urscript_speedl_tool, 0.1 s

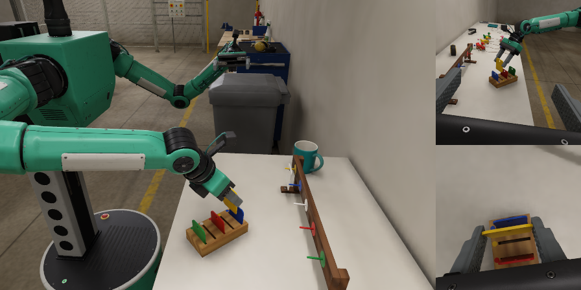R 28 430 546, 49 80 35, 58 1 -82, 54. L 49 228 1046, -9 7 -99, -99 6 9, 110. Camera 550, 0 47 88, 100 0 0

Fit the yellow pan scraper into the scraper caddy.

speedl(in_tool([-0.081, 0.000, 0.074, 0.00, 0.00, 0.00]), a=5) # right
rq_move(143) # right
speedl(in_tool([0.000, 0.000, 0.000, 0.00, 0.00, 0.00]), a=5) # left
rq_move(0) # left
